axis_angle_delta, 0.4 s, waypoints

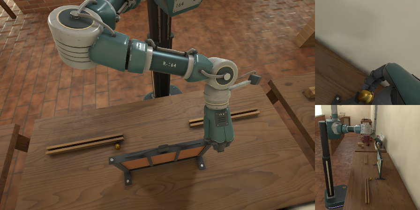R 577 -169 276, 0 0 -100, 94 -33 0, 21, tips 15 27 124, 23 63 125, 6 64 125, -10 43 56, -22 42 51. Base. Camera 639 -394 775, -45 21 -87, 47 88 -3

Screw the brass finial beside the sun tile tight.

position: 0.1 -0.1 0.1; rotation: -0.01 0.00 -1.00 50.6; gripper: 0.6; thumb: 0.1 1.3 -0.3; index: -0.1 -0.5 -0.1; middle: 0.0 -0.8 -0.3; ring: 0.0 -0.1 0.0; little: 0.0 0.0 0.0
base: 0.0 0.0 0.0
